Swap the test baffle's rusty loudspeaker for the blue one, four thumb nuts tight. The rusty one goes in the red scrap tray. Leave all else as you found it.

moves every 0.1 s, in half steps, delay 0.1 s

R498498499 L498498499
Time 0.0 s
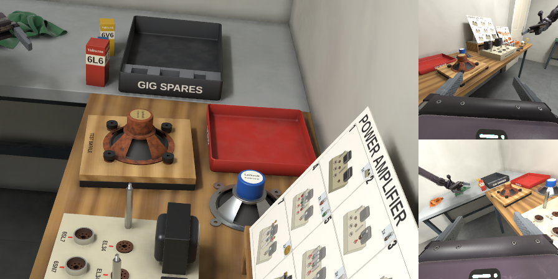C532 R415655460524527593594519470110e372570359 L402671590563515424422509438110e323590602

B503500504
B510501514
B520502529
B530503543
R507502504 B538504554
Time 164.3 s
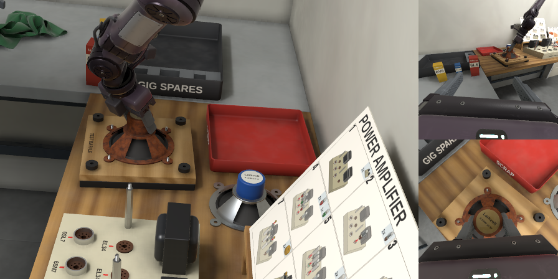C532 R482689559530588537578500437055e496581477 L378671645593515466465508407110e297592614

R497452498
R498460496
R499476497
hold
hold
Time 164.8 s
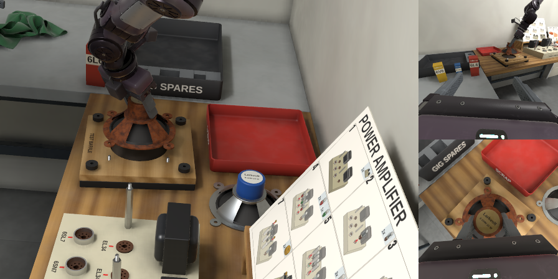C532 R482680558530588537578500437055e496578474 L378671645593515466465509407110e297592614

R498496499
R501494498
R512490500
R527486506
R554482516
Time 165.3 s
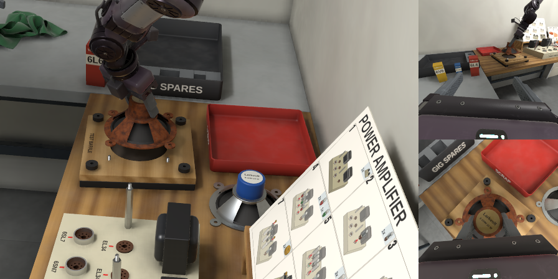C532 R484680559530588537578500437055e496577474 L378671645593515466465508407110e297592614

R579482522501502498500
R593486526
R599492527500502500500e506488525
R602494530
R602494530501502498500
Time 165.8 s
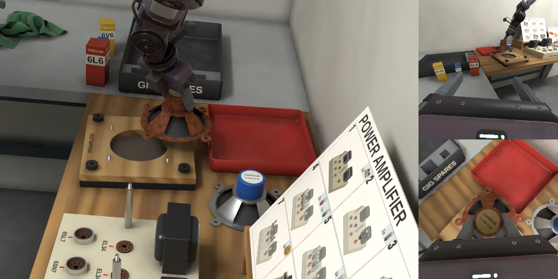C532 R508677567530588537577500436055e498575478 L378671645593515466465508407110e297592614

R600494528501502498500
R600492528501504498500
R599496527
R593504526
R577520521501502498500
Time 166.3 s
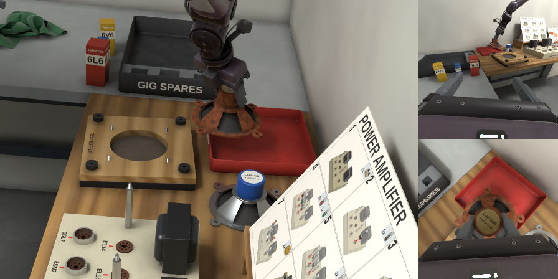C532 R536678576531588537576500435055e498577489 L378671645593515466465508407110e297592614

R560538514
R535554508
R514562500
R500556496
R499544494
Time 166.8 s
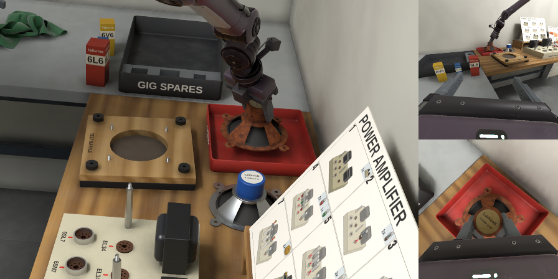C532 R548692579531588536575500434055e493587502 L378671645593515466465508407110e297592614

R496526495
R496510495
R497500498
hold
hold
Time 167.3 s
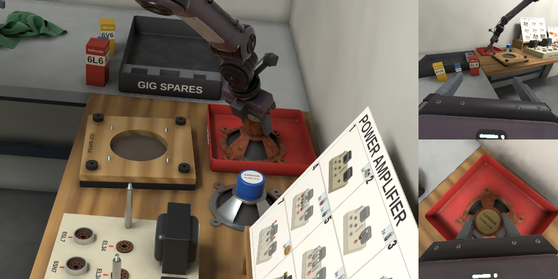C532 R548698579532588537575500434055e491590505 L378671645593515466465509407110e297592614

R498502496500500500525
hold
hold
hold
hold
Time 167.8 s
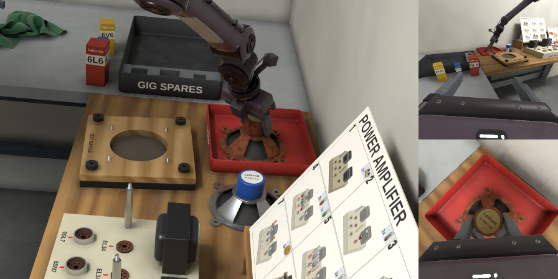C532 R548698579532588536575500434075e491590505 L378671645593515466465508407110e297592614

R499498497
R499496497
R499486497
R498474496
R500456493
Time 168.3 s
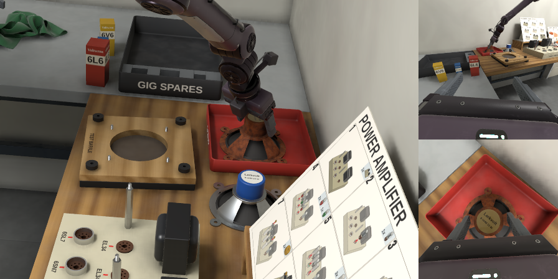C532 R548695579532588536575500434080e492588503 L378671645593515466465508407110e297592614

R497444486500502500500
R494440468499504502500e522456457
R491448447499506502500e519456444
R490464427499510502500
R486482410498512503500
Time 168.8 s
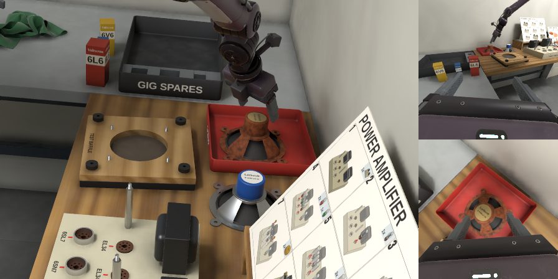C532 R546682569533588534572500430080e497577488 L378671645593515466465508407110e297592614

R484494402498514503500
R485498400499514502500
R484500399499514502500
R482500398498514503500
R484500399498514503500
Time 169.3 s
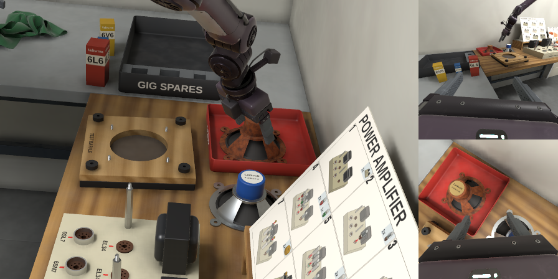C532 R542681541535589528562500421080e495573465 L378671644593515466465509407110e297592614

R484502402499514502500
R484506409499512502500
R487510420499510502500
R491512444499508502500
R493512470
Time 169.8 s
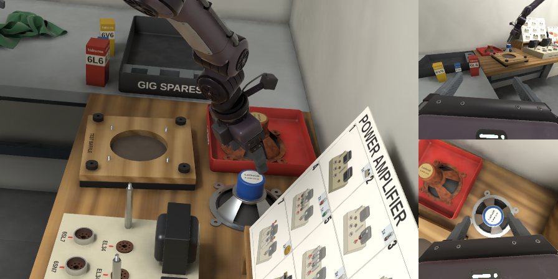C532 R538683519537590523553500415080e490569451 L378671644593515466465509407110e297592614

R498506489500502500500
R499502494
hold
hold
hold
hold
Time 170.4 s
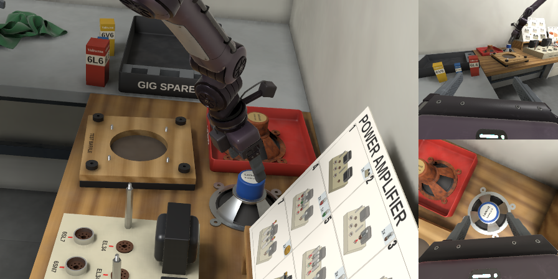C532 R538684518537590523552500415080e490569451 L378671644593515466465509407110e297592614

R500498500
R499498502
hold
hold
hold
R504508500
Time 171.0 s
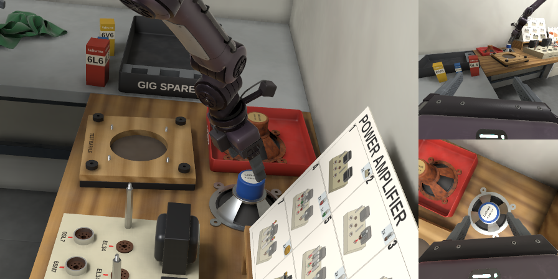C532 R538684518537590523552500415080e490570451 L378671645593515466465509407110e297592614

R510520504501502498500
R513534509499504497500
R518542509498504499500
R513544506500502500500e515520543
R506538502e510516533
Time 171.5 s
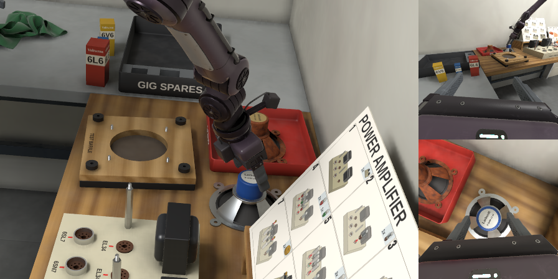C532 R542694520538590521550500413080e493574459 L378671645593515466465508407110e297592614

R502526501
R498518496500502500500
R498508499
hold
hold
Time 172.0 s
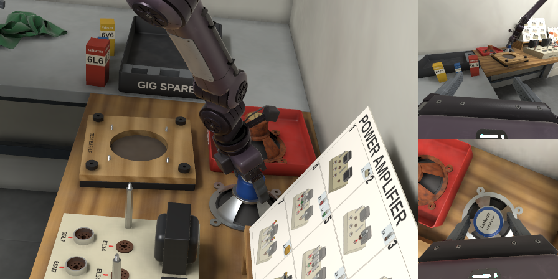C532 R542699520538590521549500413080e494577462 L378671644593515466465509407110e297592614

hold
R499498497500500500460
R499498497500500500460
R498498499500500500460
hold
R498498499500500500465
hold
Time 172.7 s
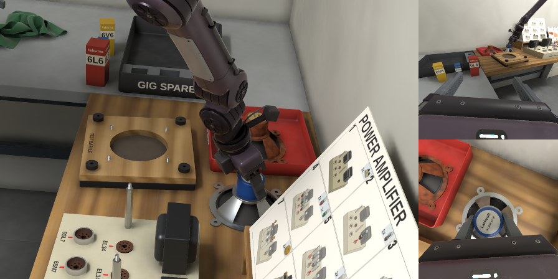C532 R542698520538590521549500413055e494577462 L378671644593515466465509407110e297592614

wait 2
R498494499
R498486499
R500466500
R500440500501500498500
R494420501
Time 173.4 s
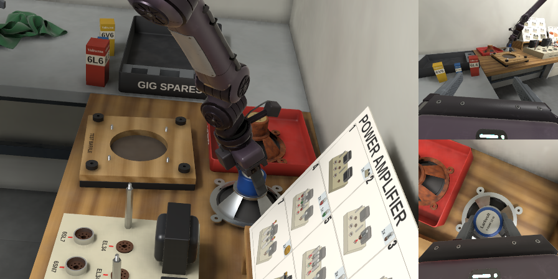C532 R542692520538590521549500413055e493574458 L378671645593515466465508407110e297592614

R488410504
R474418514501498498500
R456436529500496500500
R435458542500494500500
R423476550
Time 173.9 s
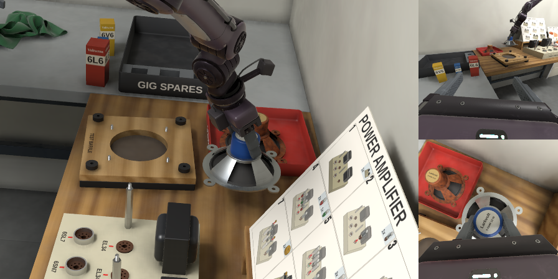C532 R533674526538590522551499414055e490567450 L378671644593515466465509407110e297592614

R413490554500494500500
R411494557502494501500
R411496555502494501500e517508540
R412496553500494500500
R412496553500494500500
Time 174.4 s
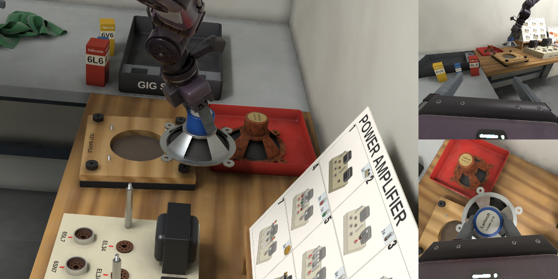C532 R510674541537590524556499417055e494570459 L378671644593515466465509407110e297592614

R409496553502494501500
R415498552502494501500
R418502550501494498500
R429514540500494500500e505528570
R446528529e502526560
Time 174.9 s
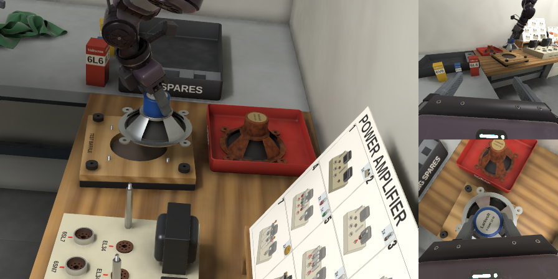C532 R487676555535590526560500420055e497577476 L378671645593515466465508407110e297592614

R467536519500498500500e498526544
R480536509e496522528
R493528500e499512513
R498518496502498501500
R499506497
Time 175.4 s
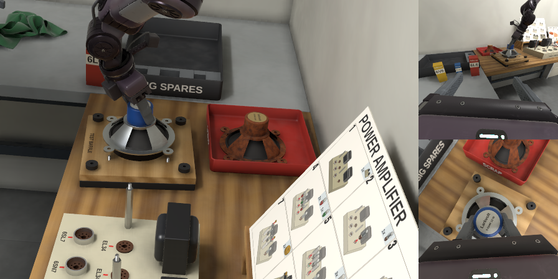C532 R482685558534590526561500421055e496582483 L378671645593515466465508407110e297592614

R498500496
hold
hold
hold
R501498498501502498500
R503502499
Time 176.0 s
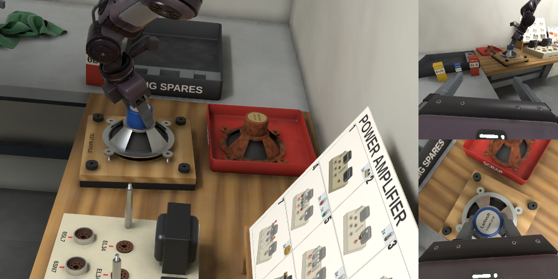C532 R482686558535590527561500421055e496583483 L378671645593515466465508407110e297592614

R501506498
R500508496
R498510496500500500500
R498510496
R499508497
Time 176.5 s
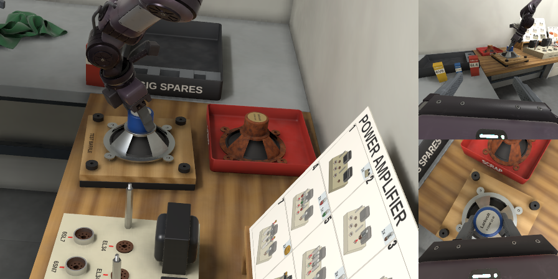C532 R482689558535590526561500421055e496584484 L378671645593515466465508407110e297592614

R501506498
R499502497
hold
hold
R499502497500500500512
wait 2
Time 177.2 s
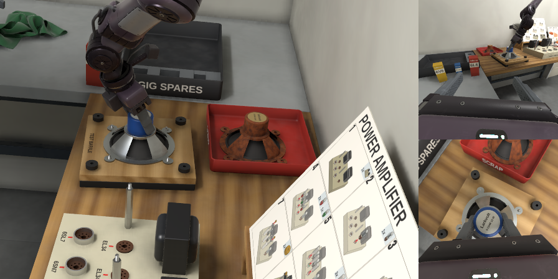C532 R483690559535590526561500421055e495585485 L378671645593515466465509407110e297592614

hold
hold
R500500496
R500498496
R500488496
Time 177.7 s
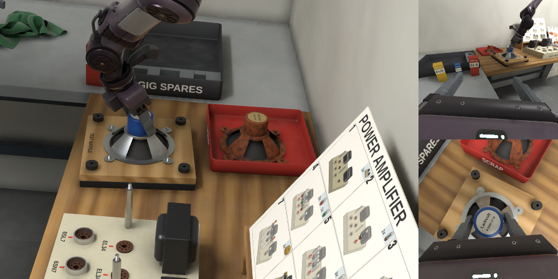C532 R483691559535590526561500421067e495585485 L378671645593515466465508407110e297592614

R501476498
R503462502497496501500
R509454508493488500500
R519464522484468499500
R533478538475450498500
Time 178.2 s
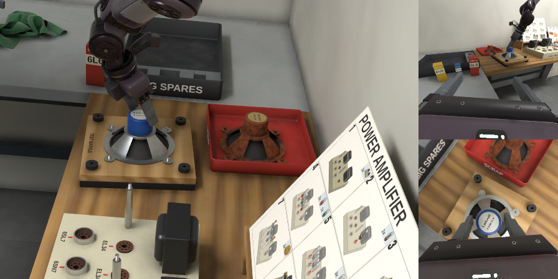C532 R484682560533591525567497425067e497580485 L378671645593515466465509407110e297592614

R544490550469436500500
R550498556466428502500e501474577
R550502556466422505500e495474587
R547504553471420505500
R539514544474420507500
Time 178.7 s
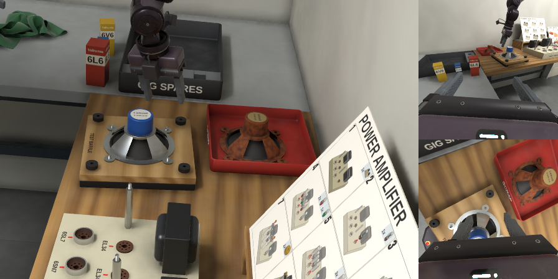C532 R497681575518597514598484485067e496574504 L378671645593515466465508407110e297592614

R529526533477420509500
R519538522481422511500
R515544514484428511500
R509536508489444510500
R505522503493464507500
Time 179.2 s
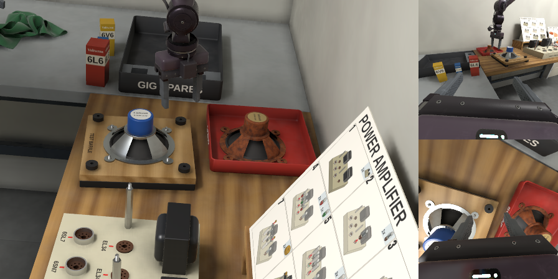C532 R503691583503600502583496555067e488577523 L378671645593515466465508407110e297592614

R503510499496484502500
R500502496500496500500
hold
hold
hold
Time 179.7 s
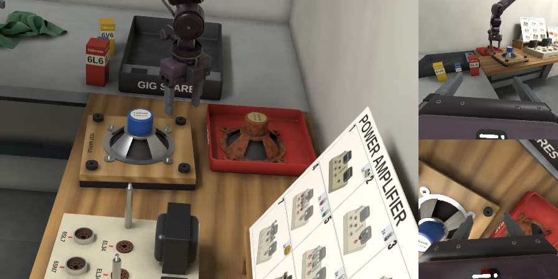C532 R503693583501600500576500564067e486578525 L378671645593515466465509407110e297592614

hold
hold
hold
hold
R500506496500494500463
R500514496500490500500
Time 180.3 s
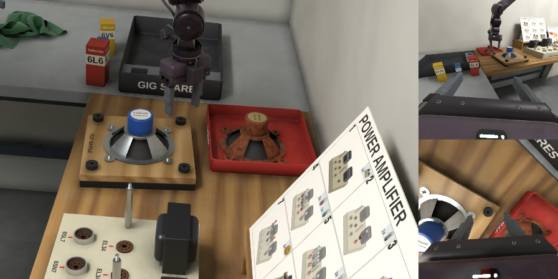C532 R504693583501600500575500566067e486578526 L378671645593515466465509407110e297592614

R498524496500484500500
R497530498502480501500
R498526499502482501500
R498518499500488500500
R499508497500494500500
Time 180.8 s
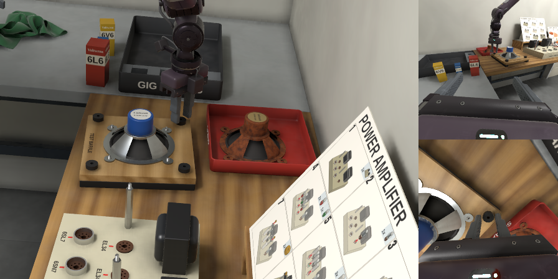C532 R503700584500600500565500576030e483583528 L378671645593515466465508407110e297592614

hold
hold
R500498496500500500486
hold
hold
hold
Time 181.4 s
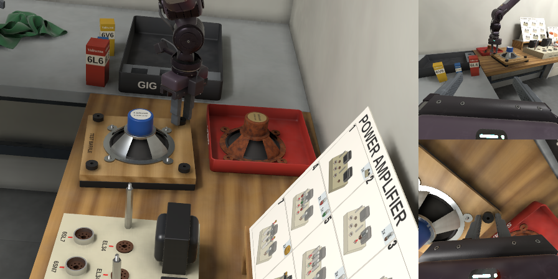C532 R503701583500600500564500577028e482583529 L378671645593515466465508407110e297592614

hold
R498498496
hold
R499490497
R499484494
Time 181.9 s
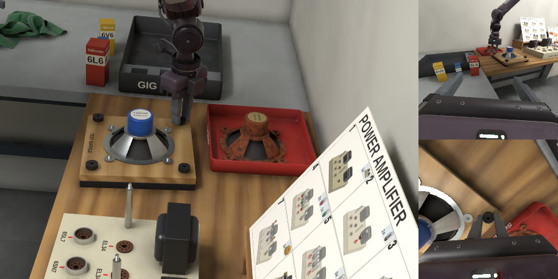C532 R503700584500600500564500577025e483582528 L378671645593515466465508407110e297592614

R491480485
R481480474
R470486462
R465496454
R473502464
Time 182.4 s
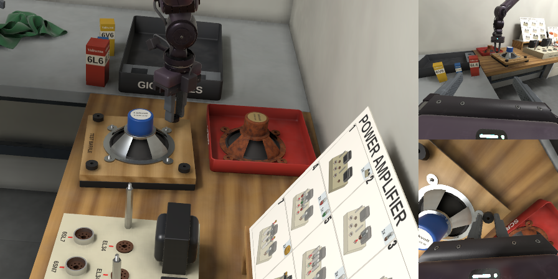C532 R497697576500600500564500577025e489577520 L378671645593515466465509407110e297592614

R486502481
R494502491
hold
hold
hold
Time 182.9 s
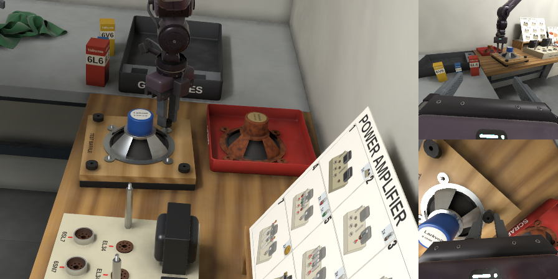C532 R495697574500600500564500577025e490577518 L378671645593515466465508407110e297592614

hold
hold
R500500500
R502504501
R501508498
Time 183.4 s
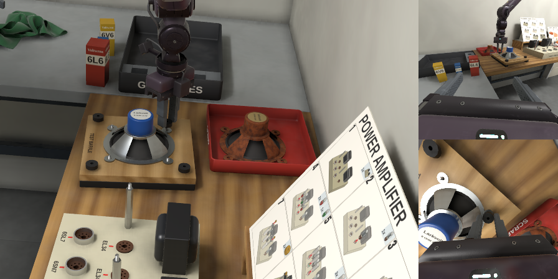C532 R496698574500600500564500577025e490577519 L378671645593515466465508407110e297592614

R500508496500508500500
R498508496501548498500
R498508496500592500500
R498506496502612501500
R499500497502614501500
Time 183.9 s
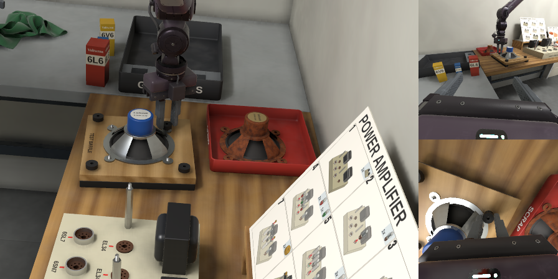C532 R495699574500600500596500529025e490582516 L378671645593515466465508407110e297592614

R499500497500614500500
R499500497500616500500
R499500497500616500500
R498500499500614500500
R498500499500614500500
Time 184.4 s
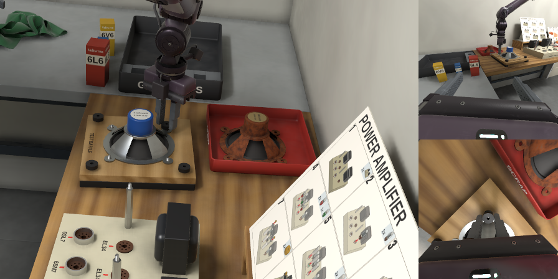C532 R495699574500600500570500429025e489590511 L378671645593515466465508407110e297592614

R498500499500614500500
R498500499500616500500
R498500499500616500500e489520498
R500500500500614500500
R500500500500614500500
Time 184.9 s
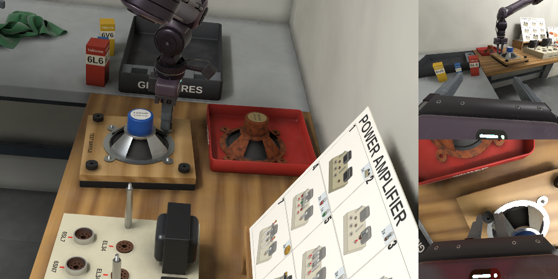C532 R495699574500600500469500405025e487597508 L378671645593515466465508407110e297592614

R500500500500614500500
R500500500500614500500
R500500500500614500500
R501500498500614500500
R501500498502616501500
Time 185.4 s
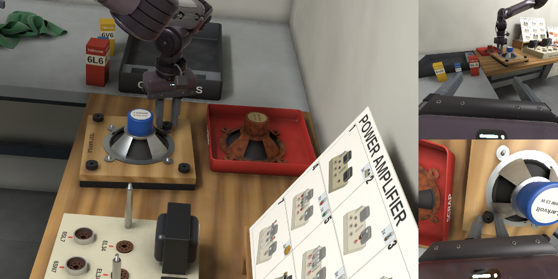C532 R495699575500600500401500483025e483603506 L378671645593515466465508407110e297592614

R501500498502616501500
R501500498500614500500
R501500498500614500500e486516503
R501500498502614501500
R501500498500606500500
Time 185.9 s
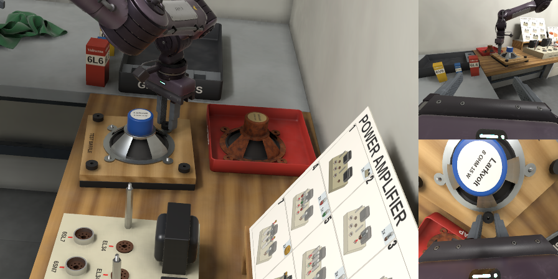C532 R496699574500600500440500580025e479609504 L378671645593515466465508407110e297592614

R501500498500566500500
R501500498501524498500
hold
hold
R501500498500498500510
R501500498500500500506
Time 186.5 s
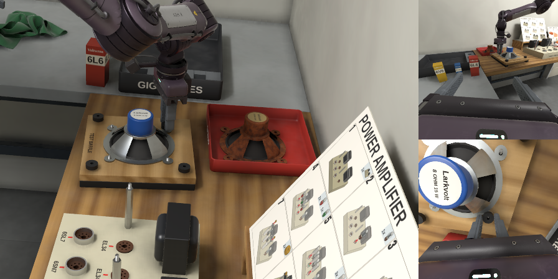C532 R496699574500600500466500594025e477611504 L378671645593515466465509407110e297592614

hold
hold
hold
hold
R498496496500490500500
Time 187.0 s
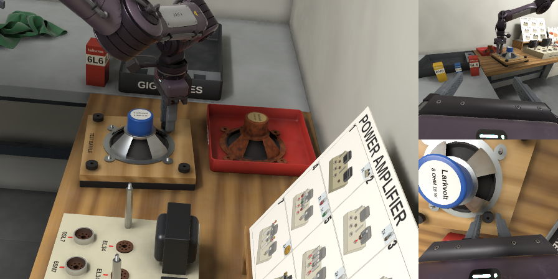C532 R496699575500600500466500594031e477611504 L378671645593515466465508407110e297592614

R498494496500450500500
R498494496503408499500
R498494496502390501500
R499496497500386500500
R501498498500386500500
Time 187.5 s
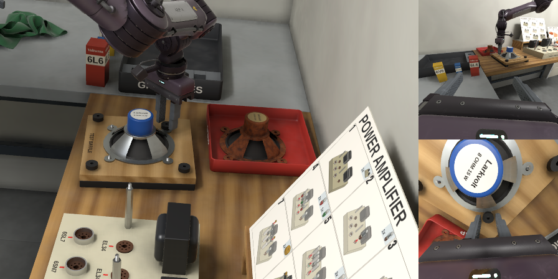C532 R495698574500600500414500551031e481607504 L378671645593515466465509407110e297592614

R499500497500386500500
R499498497500386500500e515472514
R499498497500386500500
R499498497500386500500
R500498496500386500500
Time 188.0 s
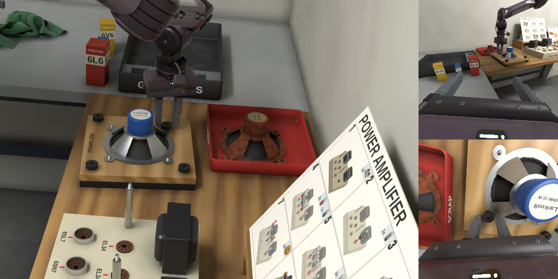C532 R495698574500600500415500447031e485600507 L378671645593515466465508407110e297592614

R502498497503386499500
R499500497502386501500
R499498497500384500500
R499498497501384498500
R499498497500386500500
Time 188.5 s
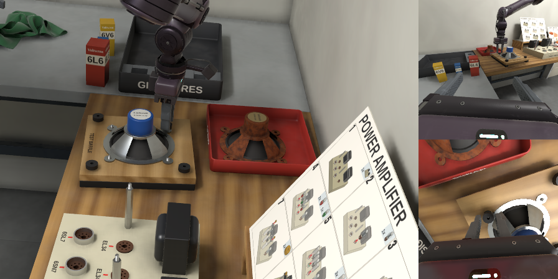C532 R496698574500600500508500400031e488594509 L378671645593515466465508407110e297592614

R499498497500386500500
R500498500500386500500e505470522
R499500497500386500500
R499498497500386500500
R500498496502386501500
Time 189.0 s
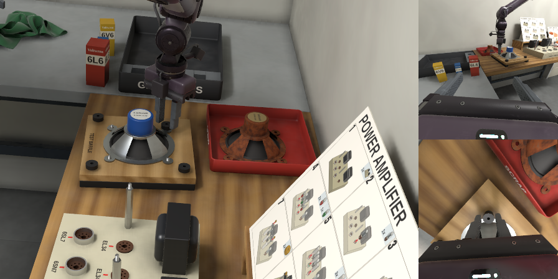C532 R495699574500600499592500461031e489587513 L378671645593515466465508407110e297592614

R499498497502386501500
R499500497500386500500
R499500497500386500500
R499500497500394500500
R499500497500434500500
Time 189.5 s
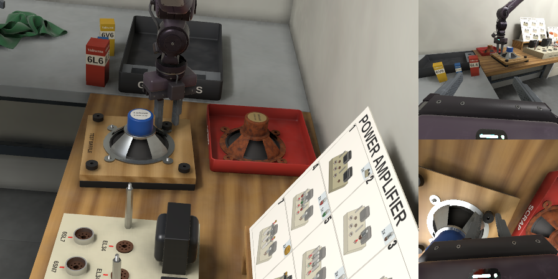C532 R495699574500600500578500563031e490580518 L378671645593515466465508407110e297592614

R499500497502476501500
hold
R500498496500502500500
hold
R501498498500500500486
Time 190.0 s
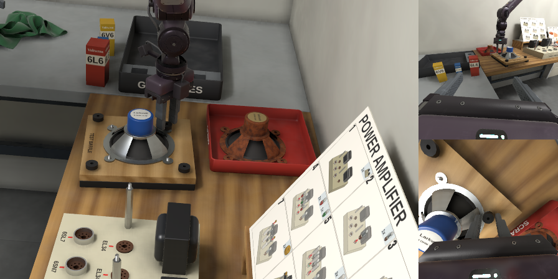C532 R495699574500600500564500577031e490579518 L378671645593515466465509407110e297592614

hold
R499498497
hold
hold
hold
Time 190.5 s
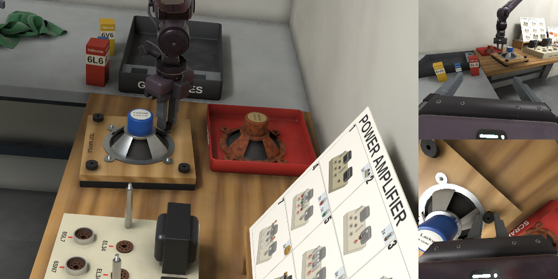C532 R495699574500600500564500577024e490579518 L378671645593515466465508407110e297592614

hold
R501498498501500498491
R501498498501508498500
R501498498500550500500
R501498498500592500500
R499498497501610498500
